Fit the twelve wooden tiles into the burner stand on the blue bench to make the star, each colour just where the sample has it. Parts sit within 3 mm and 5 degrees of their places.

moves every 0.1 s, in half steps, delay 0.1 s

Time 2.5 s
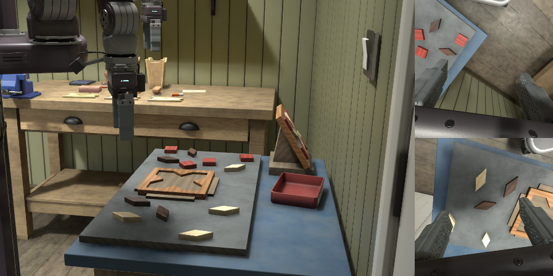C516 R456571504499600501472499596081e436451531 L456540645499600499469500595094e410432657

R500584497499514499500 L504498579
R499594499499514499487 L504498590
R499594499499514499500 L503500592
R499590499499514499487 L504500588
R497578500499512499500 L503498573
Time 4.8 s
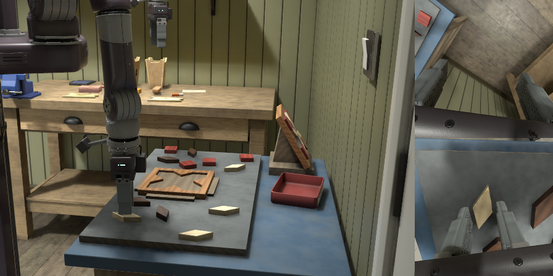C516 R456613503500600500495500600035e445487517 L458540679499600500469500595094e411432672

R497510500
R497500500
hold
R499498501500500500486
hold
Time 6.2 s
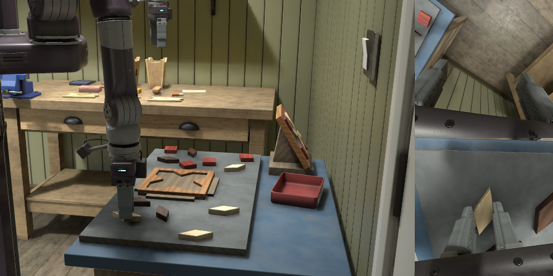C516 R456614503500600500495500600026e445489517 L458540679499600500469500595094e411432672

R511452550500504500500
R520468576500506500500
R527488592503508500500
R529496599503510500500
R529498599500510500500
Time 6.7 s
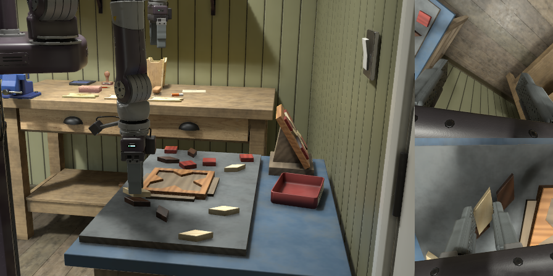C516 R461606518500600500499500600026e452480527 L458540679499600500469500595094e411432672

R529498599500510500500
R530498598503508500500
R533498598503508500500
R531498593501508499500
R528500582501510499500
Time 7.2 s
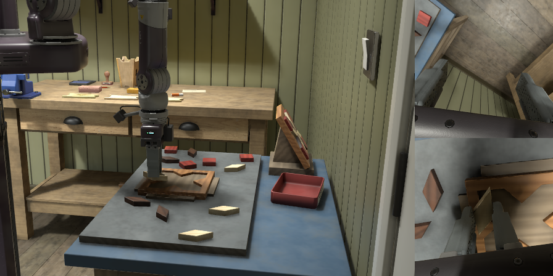C516 R469606545499600500508500600026e462479549 L458540679499600500469500595094e411432672

R523504567501510499500
R515508543503506500500
R507508522503504500500
R503504508
hold
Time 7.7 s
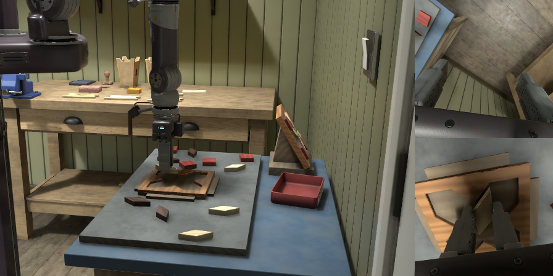C516 R474608560500600500515500599026e465481562 L458540679499600500469500595094e411432672

hold
R497500500
hold
hold
R497504500
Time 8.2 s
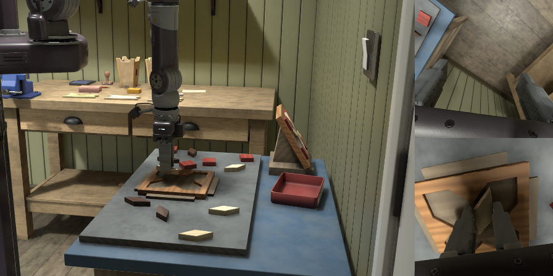C516 R474608560500600501515499599026e464481562 L458540679499600500469500595094e411432672

R496510499
R496514499499500499500
R499516499
R497512500
R497508500
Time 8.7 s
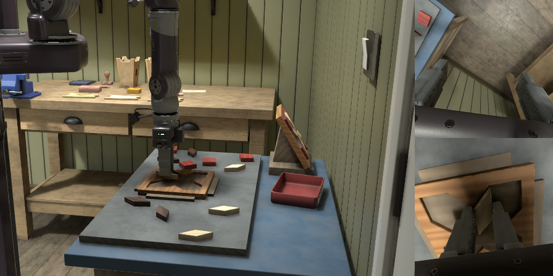C516 R474612560500600500515500599026e465485562 L458540679499600500469500595094e411432672

hold
hold
hold
R499498501500500500510
R499498501500500500504
hold
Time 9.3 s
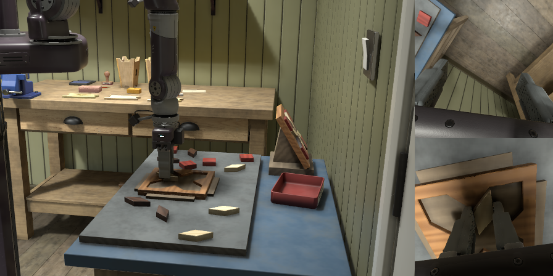C516 R474613560500600500515500599036e464486562 L458540679499600500469500595094e411432672

hold
R496490502
R497478503
R495472523500498500503
R491476560500494500500
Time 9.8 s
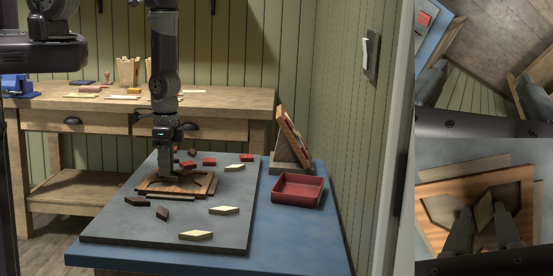C516 R474610560500600500515500599030e464484563 L458540679499600500469500595094e411432672

R487484588500490500506
R486492601500486500500
R486498607501484501503
R485500608503484500500
R488500600503484500504
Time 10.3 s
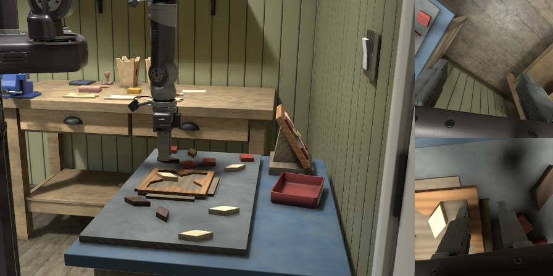C516 R471607583500600499505501600039e463480583 L458540679499600500469500595094e411432672

R491502584503484500500
R493506561503486500500
R496510537503490500500
R498508517501494501500
R499502507
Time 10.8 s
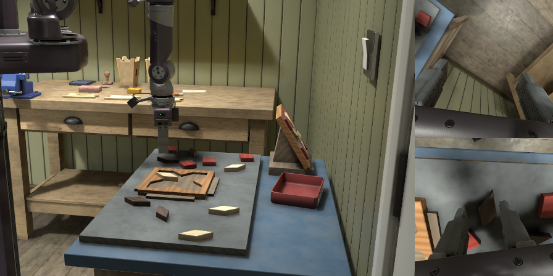C516 R469609603500600500492500600043e460482599 L458540680499600500469500595094e411432672

hold
hold
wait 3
R499500499
hold
hold
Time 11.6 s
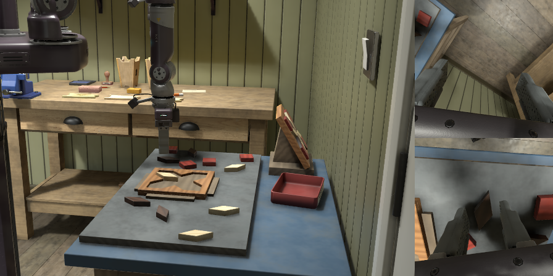C516 R469609603500600500491500600043e460483600 L458540679499600500469500595094e411432672

R499498499
hold
R499502499500500500492
R499514499
R500524497499502499500
R500524497
R500520500
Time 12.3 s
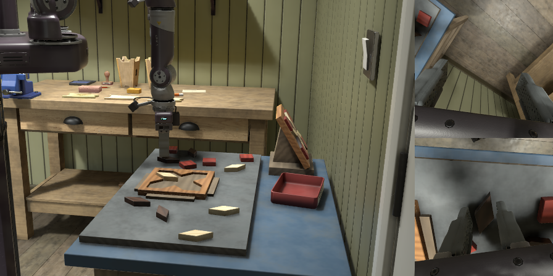C516 R469613603500600500491500600035e461486600 L458540679499600500469500595094e411432672

R497510500
hold
R499498499
R499498499501500499488
hold
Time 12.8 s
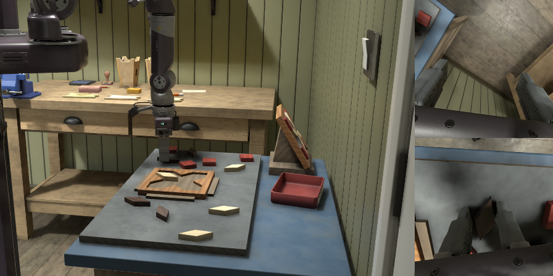C516 R469616603500600499491501600035e461489600 L458540679499600500469500595094e411432672

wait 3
R497500500500500500496
hold
hold
R499486499
R500470494500498500500
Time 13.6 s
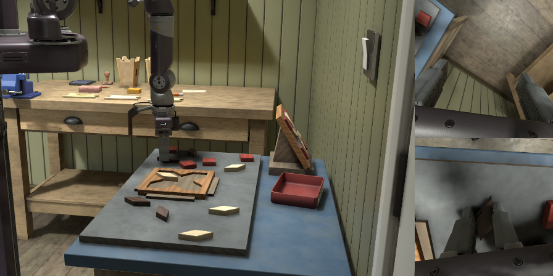C516 R469615603500600500491500600026e460489600 L458540679499600500469500595094e411432672

R500458473500492500500
R499454445500486500500
R499468418499478501500
R500486400499474501500
R501498392499474499500
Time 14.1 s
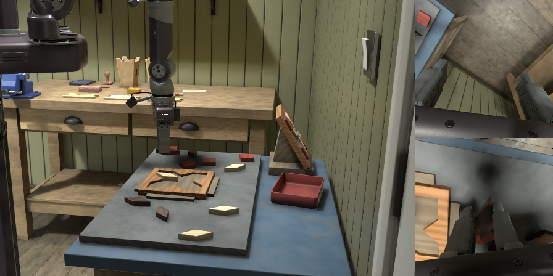C516 R470606589500600501478499598026e460480589 L458540679499600500469500595094e411432672

R499500391499472499500
R498500393497472500500
R497502397497472500500
R497506411499472499500e521504424
R497508429499474499500e511506440
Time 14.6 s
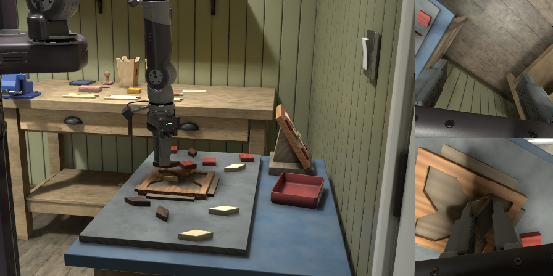C516 R471606561500600501453499588026e458480565 L458540679499600500469500595094e411432672

R496510453499478499500e504512460
R496510475499486499500e500512479
R498504490500494500500e497508492 Le499500499
hold
hold
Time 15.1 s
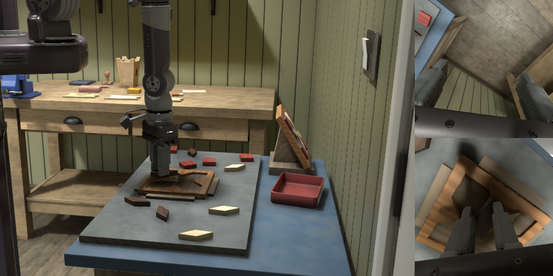C516 R470608552499600500441500581026e460482556 L458540679499600500469500595094e411433672

hold
hold
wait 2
R499498501
hold
hold
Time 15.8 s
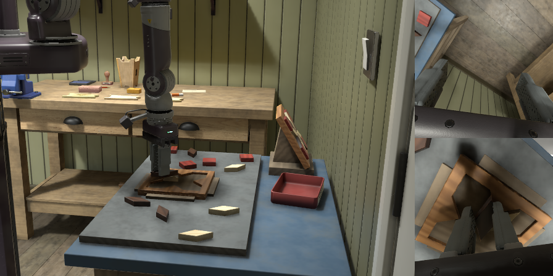C516 R470608552500600500441500581026e460482556 L458540679499600500469500595094e411433672

R496498496505500494500
R494498497511500491500e429512500 Le500498500
R494496500510500492500
hold
hold
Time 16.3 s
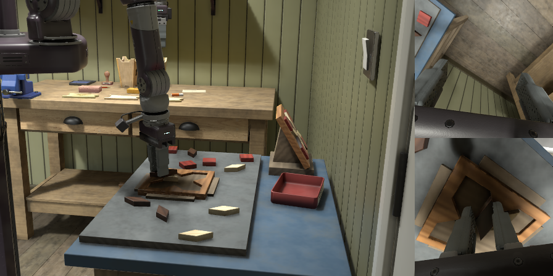C516 R470608551504600506441498581026e450484556 L458540679499600500469500595094e411432672

hold
R499504501
R497510503
R497514503
R497516500
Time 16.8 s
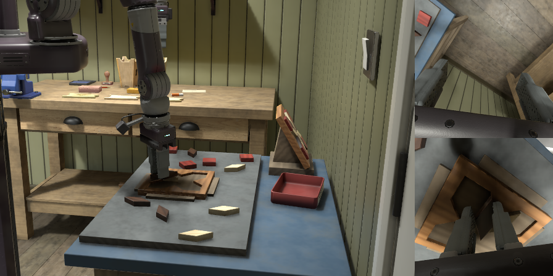C516 R470610551504600506441498581026e450485556 L458540679499600500469500595094e411433672

R497512500
R499508501
hold
hold
hold
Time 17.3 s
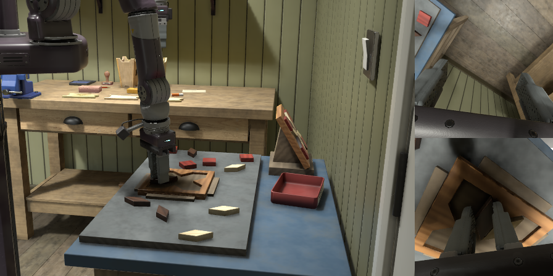C516 R470613551504600506441498581026e450488556 L459540679499600500469500595094e411433672

R497498500500500500510
R497498500500500500504
R499496501
R499486501
R500474494
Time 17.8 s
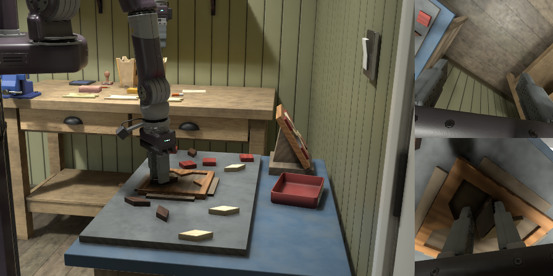C516 R470612551504600506441498581030e450488556 L458540679499600500469500595094e411433672

R507472466
R517476437499502501504
R523486415499504501500
R528496404499504501500
R529498400496506502500
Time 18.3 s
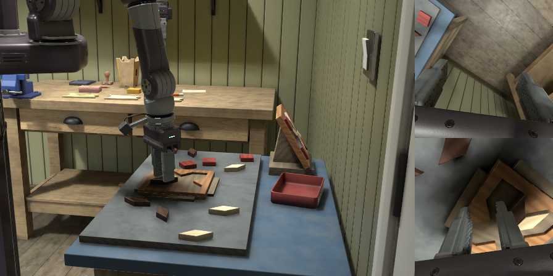C516 R475607536504600506443497582034e451484548 L458540679499600500469500595094e411433672

R528498401496506502503
R527498400496504502500
R527498400496504502500
R528498401496506502500
R528498401496506502504
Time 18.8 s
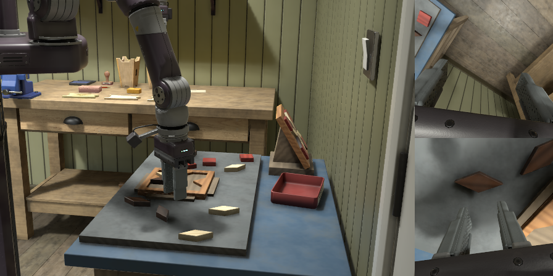C516 R483607509502600503446498584037e452491534 L458540679499600500469500595094e411433672

R528498404
R528498407497504500500
R523500418496506502500
R518504435
R511508461496502499500
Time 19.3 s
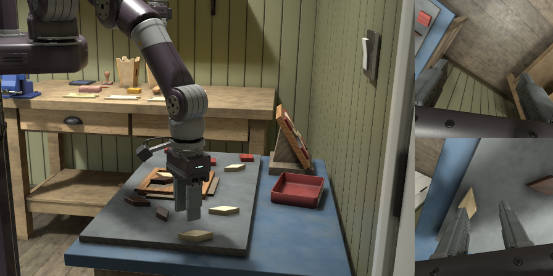C516 R490608484500600502450498587041e453505523 L458540679499600500469500595094e411433672

R505510480496502499500
R501506493
hold
R499498501
hold
R499500501500500500494
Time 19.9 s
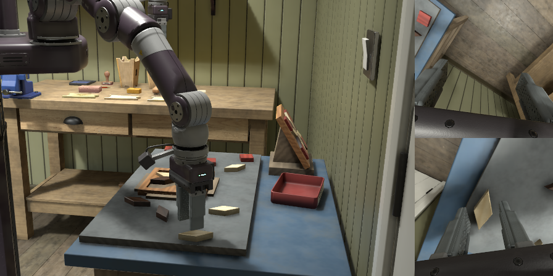C516 R491610480500600500451500587041e453511521 L458540679499600500469500595094e411433672

R499512499
R499522499e504524493 Le500498500
R497524500e505520494 Le501498499
R499518501e503516497
R499508501e501510499 Le497502500
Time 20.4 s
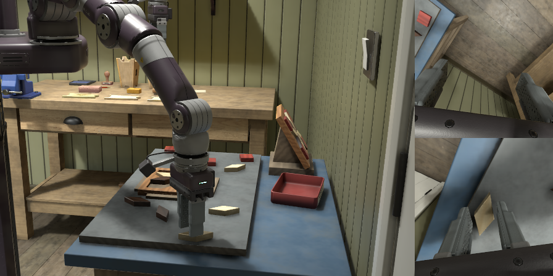C516 R492614479500600500451499587035e454515521 L458540679499600500469500595094e411432672

hold
hold
R497498500500502500488
R497498500
hold
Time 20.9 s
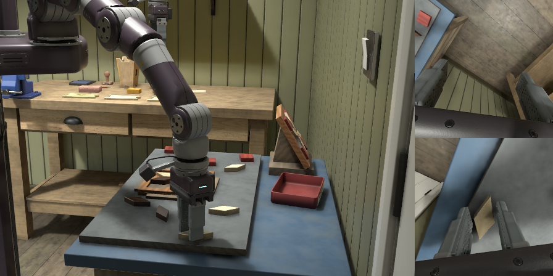C516 R492615479500600500452500588026e454516520 L458540679499600500469500595094e411433672

hold
R499498501500500500496
hold
hold
R497486503
R496472504500498500500
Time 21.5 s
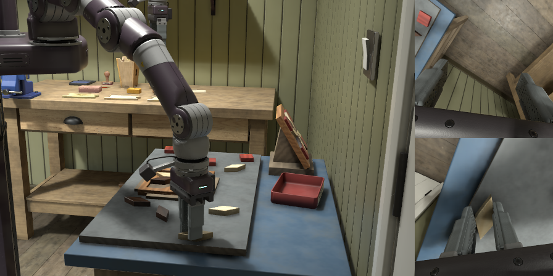C516 R492615479500600500452500588026e454516520 L458540679499600500469500595094e411433672

R494458522500490500500
R488452543500482500500
R481464569500474500500
R476482589501468501500
R475494599501466501500
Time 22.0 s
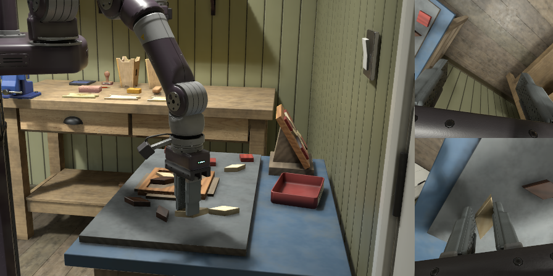C516 R489606491500600499439501579026e455500524 L458540679499600500469500595094e411433672

R475498599501466501500
R475498599501466501500
R475498599501466499500
R475498599501466499500
R475498596501468501500
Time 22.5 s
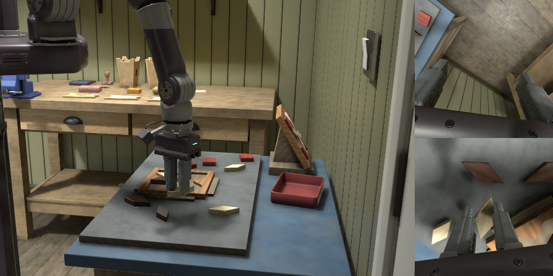C516 R483606517500600499417501555026e456487536 L458540679499600500469500595094e411433672

R476500597501466501500
R477500593501466501500
R480502579500466500500
R483506563501468499500
R488508540503476500500
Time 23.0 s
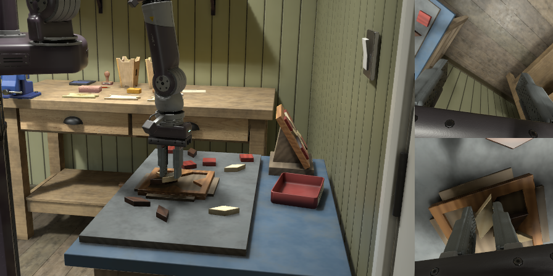C516 R477606541500600499404500526026e459482549 L458540679499600500469500595094e411433672

R493508523501482501500
R496506510500490500500
hold
hold
hold
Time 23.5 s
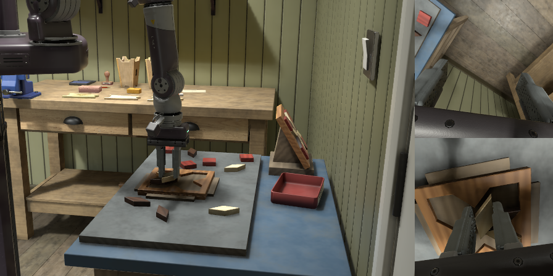C516 R476608545500600500401500515026e460483552 L458540679499600500469500595094e411433672

R497504500
R497510500
R499516499
R500516500
R499514501
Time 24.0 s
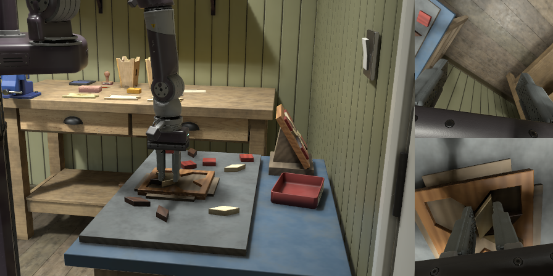C516 R476611545500600500401500515026e460485552 L458540679499600500469500595094e411433672

R497508500
hold
hold
R497500500500500500510
R499500501500500500504
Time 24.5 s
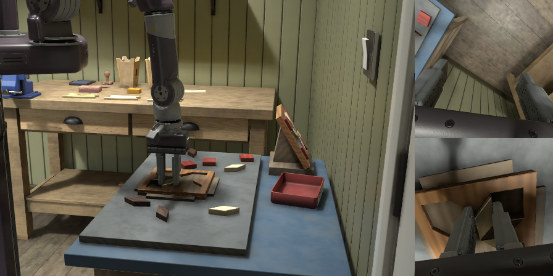C516 R476613545500600500401500515026e461487552 L458540679499600500469500595094e411433672

hold
hold
R497494500
R497482503
R499472510
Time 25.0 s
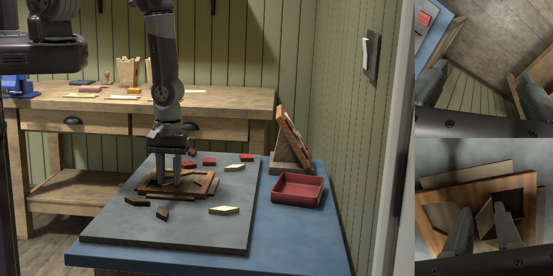C516 R476612545500600500401500515030e461487552 L458540679499600500469500595094e411433672

R505472542500502500503
R509478576500502500504
R514488597500502500500
R518496605
R516498610503502500500
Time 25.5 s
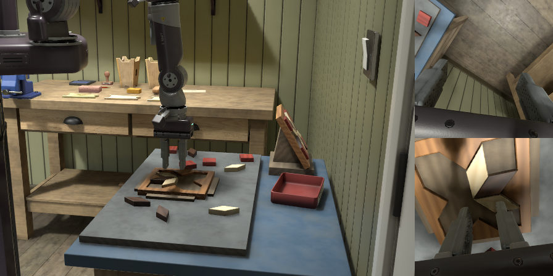C516 R479607562500600499401500517034e463482564 L458540679499600500469500595094e411433672

R515498611503504500503
R514498610
R516498612501502499500
R518498611501504499500
R516498610503504500504
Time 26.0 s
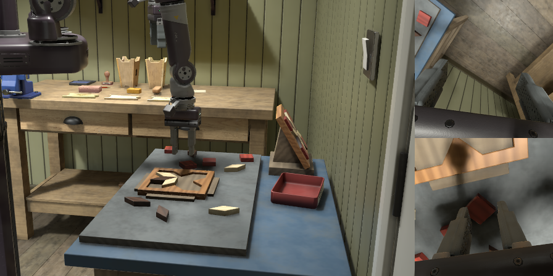C516 R484607592500600499402500520037e465482587 L458540679499600500469500595094e411433672

R516498610
R516500607503502500500
R514502594503504500500
R509506576
R507510549503502500500
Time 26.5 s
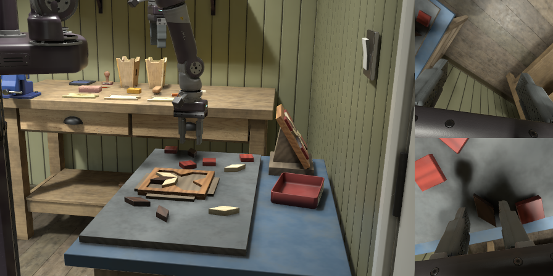C516 R489608619500600500403500523041e463486605 L458540680499600500469500595094e411433672

R504512525
hold
R499500501500500500500
hold
hold
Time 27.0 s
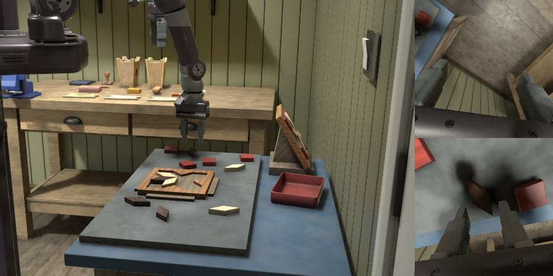C516 R490610625500600500403500524041e462490610 L458540679499600500469500595094e411433672

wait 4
R499498499
hold
hold
R498512496500500500494
R500526494
R500526497
